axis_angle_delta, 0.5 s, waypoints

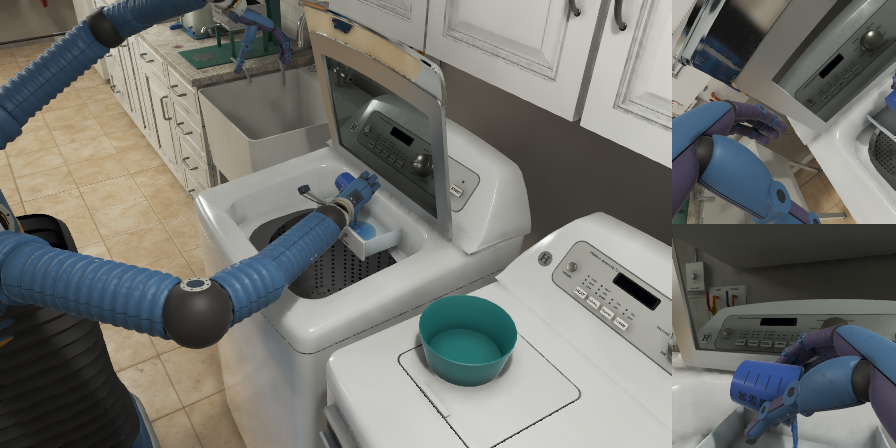R 897 -263 996, 38 77 -51, 86 -10 49, 66, tips 15 0 144, 23 80 143, 6 81 143, -11 80 138. L 778 -18 1289, 0 0 -100, -100 0 0, 116, tips 15 27 139, 23 -111 142, 6 -111 142, -11 -111 137. Camera 159 -1416 1848, 42 70 -58, 86 -52 0

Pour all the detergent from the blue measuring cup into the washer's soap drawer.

right position: 0.0 -0.9 0.4; rotation: 0.95 -0.06 -0.29 13.9; gripper: 5.1; thumb: 0.0 1.5 0.2; index: -0.1 -1.4 -0.2; middle: 0.0 -0.8 -0.2; ring: 0.0 -0.4 -0.1
left position: 0.0 -0.1 0.0
